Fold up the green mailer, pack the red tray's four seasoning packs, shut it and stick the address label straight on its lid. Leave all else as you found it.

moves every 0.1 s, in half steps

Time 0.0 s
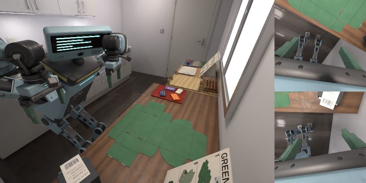C530 R417573347500600500474500403110e341530339 L468576416500600500475500403110e471541491

hold
E510500
E535501
E568502
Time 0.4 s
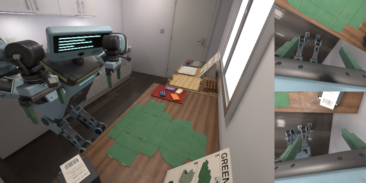C530 R417573347500600500474500403110e341530339 L468576416500600500475500403110e471541491

E598503
E614503
E611503
E590503
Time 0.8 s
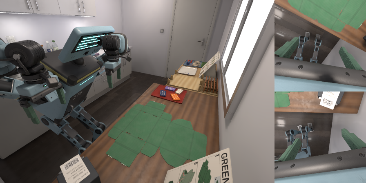C530 R417573347500600500474500403110e341530339 L468576416500600500475500403110e471541491

E555502
hold
hold
hold
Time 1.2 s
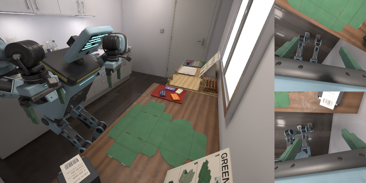C530 R417573347500600500474500403110e341530339 L468576416500600500475500403110e471541491

hold
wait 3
B502504494
B506510483
B510516471
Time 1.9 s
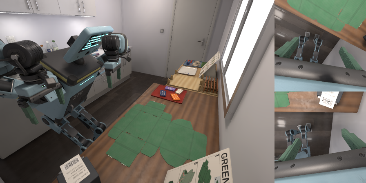C530 R415574347500600500472500404110e340530341 L468576415500600500473500404110e473541490

B513522461
B516526453
B519529447
B521532443
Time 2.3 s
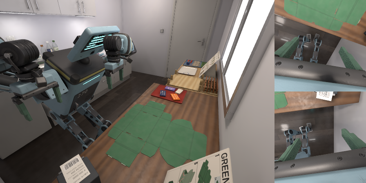C530 R409573351500600500459500409110e333530355 L470576411500600500460500409110e486541484

B521533442
B520531443
B519529447
B516525454
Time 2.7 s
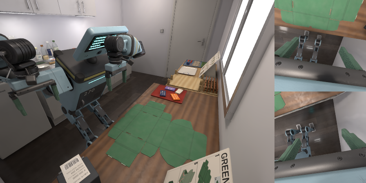C530 R402573357500600500444500417110e328530374 L473576405500600500444500417110e501541474

B513521462
B510515472
B506509483
hold
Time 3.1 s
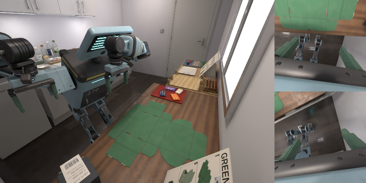C530 R399573360500600500436500423110e326530384 L474576402500600500437500422110e508541467

hold
hold
hold
hold
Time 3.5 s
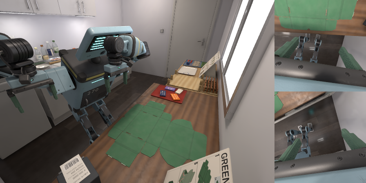C530 R398573360500600500436500423110e326530383 L473576401500600500437500422110e507541467

R500498500 L500498500
R498490501e498502489 L498488501e503504493
R498474501e495496482 L498474501e503500491
R500462500e495484482 L500460500e500490490
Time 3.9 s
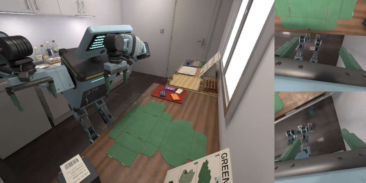C530 R398570360500600500436500423110e326530382 L473573402500600500437500422110e508541467

R500452500499500498500e498474487 L500450500499500498500e496480491
R500448500e499468491 L498448501e493472493
R500454500e500466493 L498456501e493470497
R500462500e498466494 L500460500e494470499
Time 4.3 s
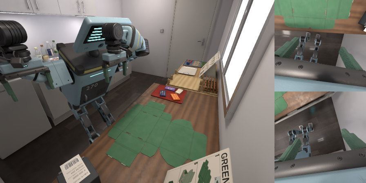C530 R398560360501600499436500423110e325523380 L473562402501600499437500422110e507535465

R500464500e498466494 L500462500e494470499
R500462500e497464495 L500462500e494468499
R500460500e498462497 L499460498e493466500
R500460500e498462497 L499462498e493466500
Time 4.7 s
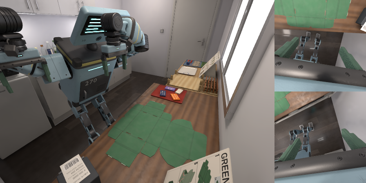C530 R398551360501600499436500423110e325515378 L473553402500600500437500422110e505528465

R500462500e499462496 L500462500e494468502
R502470499e498464494 L502470499e496472501
R502482499501500502500e499470491 L502484499e498482501
R502498499e500488490 L502500499501500502500e502498499
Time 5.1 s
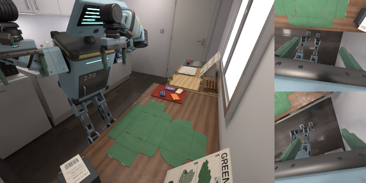C530 R398544360500600499436500423110e325507377 L473547401501600500437500422110e504522465

L502504499
hold
hold
hold
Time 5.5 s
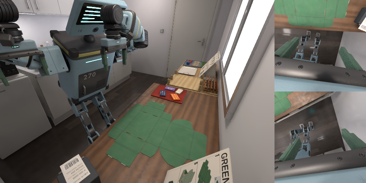C530 R398545360500600500436500423110e325507376 L474548401500600500437500422110e504523465

R500498500
hold
L494500499499498503500
L486502497500496507500
L481504496500496510500e500500500
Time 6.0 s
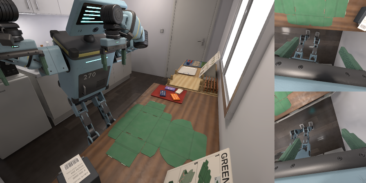C530 R398545360500600500436500423110e325507376 L472548401497600500438498421110e504523465

L478506496497494514500e505494507
L472506495497492517500e505494507
L465506495499490520500e504504502
L459502494500488524500e503502501
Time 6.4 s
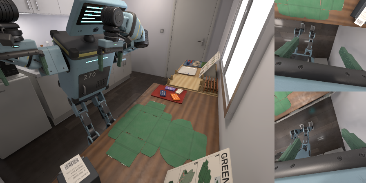C530 R398544360500600500436500423110e325507376 L466549400485599498444490418110e505523466

L454502493502484528500e503498505
L451500492503482532500e505500504
L447496493504480534500e505500504
L444492492506476537500e507500507
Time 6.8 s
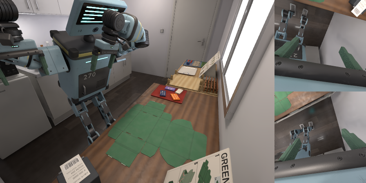C530 R398544360500600500436500423110e325507376 L455549398463593497459480411110e506523466

L442484489509472542500e507500507
L443480488513468544500e508504504
L444474485516466548500e508502504
L448468480520462550500e510504508
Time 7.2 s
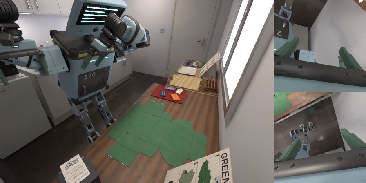C530 R398545360500600500436500423110e325507376 L442545395436576492488480403110e507523468

L453460474523460552500e508500509
L460456469528456556500e509502506
L471452462534454557500e511506509
L486450454538452559500e510504508
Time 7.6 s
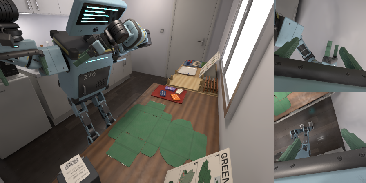C530 R398544360500600500436500423110e325507376 L433535389414548481525505403110e509523469

L499450445542450561500e510500510
L514456439547448562500e512502514
L531462432550446563500e512502514
L550476427551444564500e512504511
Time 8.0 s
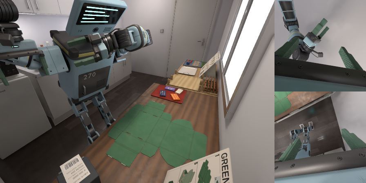C530 R398545360500600500436500423110e325507376 L436526375412517456545554429110e511523471

L564486424554442565500e511500512
L581504427558442567500e513506513
L595522430559442569500e513508513
L605540438558440567500e508500509
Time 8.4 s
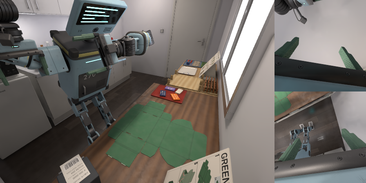C530 R398545360500600500436500423110e325507376 L453526359434503425526595480110e513524473

L613560449560438566500
L617578466560438566500
L618594482559436564500
L615608499559434561500
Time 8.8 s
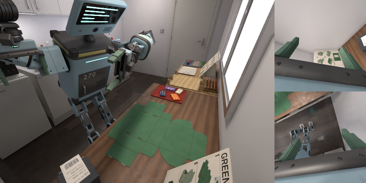C530 R398544360500600500436500423110e325507376 L479543351471518406473593526110e516524476

L609616517558434560500
L599620539557434558500
L588624558556432554500e508504509
L576622576556432549500e507500510
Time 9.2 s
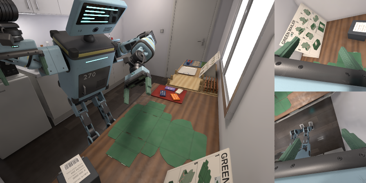C530 R398545360500600500436500423110e325507376 L501569358502553415422554531110e518525479

L567614590554432548500e506496513
L559598600551430545500e509500513
L551572596540430541500e512502518
L545550583530436533500
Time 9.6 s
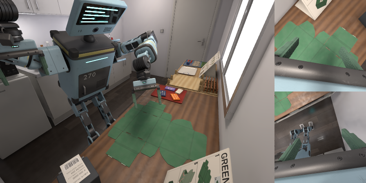C530 R398544360500600500436500423110e325507376 L514591379515582445401515496110e520525482

L540532572521440527500
L535526566517444522500
L530520562515448519500
L525516558515452514500e515510521
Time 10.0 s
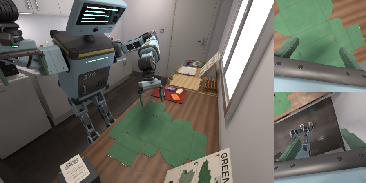C530 R398544360500600500436500423110e325507376 L522598394518592465411500455110e523526487

L521514556513456513500e512508518
L518514551512458511500e507502514
L516512548512462511500e509504516
L512510543511466509500e509508513
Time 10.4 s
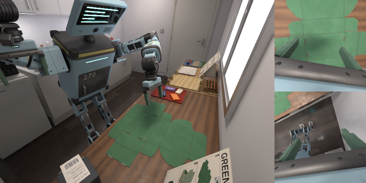C530 R398545360500600500436500423110e325507376 L526601406518596481430499428110e526527491

L510506536509472506500
L508508533508476504500
L506504527507480503500
L505504521505484504500
